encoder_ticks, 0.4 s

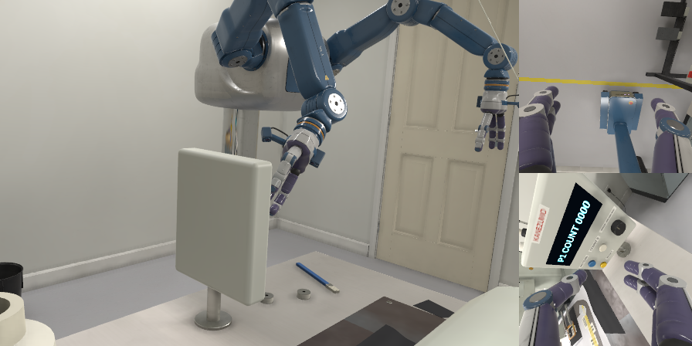R joints 122 24 98 -104 -53 -59, 544 -525 971, 13 -76 -64, -58 47 -67, 53, tips 0 -35 145, 12 34 146, -12 34 146. L joints 125 0 68 0 -56 90, 659 225 1045, 0 0 -100, 0 -100 0, 126, tips 0 75 145, 12 -74 147, -12 -74 147. Torso joints 820. Camera 1045 -1087 1134, -68 72 -16, 72 69 5
3431,2317,3166,862,1442,1378,53,0,-35,145,12,34,146,-12,34,146,3465,2048,2818,2048,1412,3072,126,0,75,145,12,-74,147,-12,-74,147,820

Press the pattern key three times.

3303,2284,3076,697,1384,1414,61,0,-39,146,12,38,147,-12,38,147,3464,2048,2817,2048,1411,3072,126,0,75,145,12,-74,147,-12,-74,147,820
